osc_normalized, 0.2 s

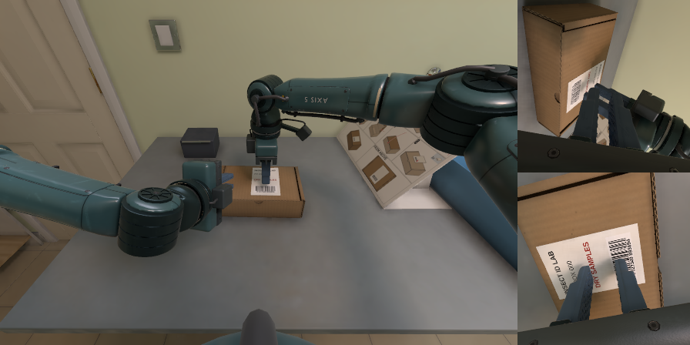R 530 -19 94, 1 -1 -100, -100 2 -1, 26. L 442 67 145, 86 -26 -44, 45 -3 89, 12. Base. Head 0 38. Camera 116 0 423, 79 0 -61, 0 -100 0

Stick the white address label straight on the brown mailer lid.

[-0.026, 0.001, -0.047, 0.000, 0.000, 0.000, 0.53, 0.000, 0.000, 0.000, 0.000, 0.000, 0.000, 0.78, 0.000, 0.000, 0.000, 0.000, 0.000]
